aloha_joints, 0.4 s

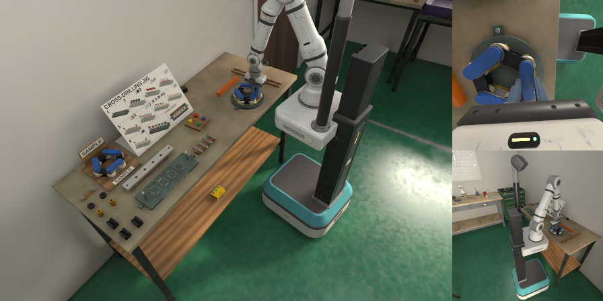R joints -20 21 142 0 17 103, 361 108 64, 0 0 -100, -99 -13 0, 25. Torso joints 541. Base. Camera -546 1135 1136, 51 -43 -75, -71 -70 -8
[-0.344, 0.368, 2.484, -0.006, 0.289, 1.795, 0.23, 0.541, 0.000, 0.000, 0.000]

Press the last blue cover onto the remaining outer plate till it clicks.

[-0.343, 0.410, 2.481, -0.004, 0.255, 1.792, 0.14, 0.539, 0.000, 0.000, 0.000]
